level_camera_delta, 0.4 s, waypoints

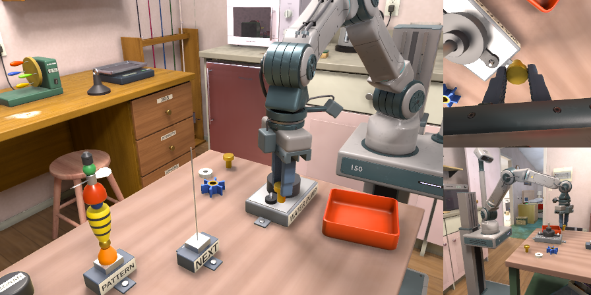R 104 339 573, -1 100 0, 27 0 -96, 28. Base. Camera 1395, -1 41 91, 100 3 0

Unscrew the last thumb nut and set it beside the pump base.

R514549456499525500472 B500500500
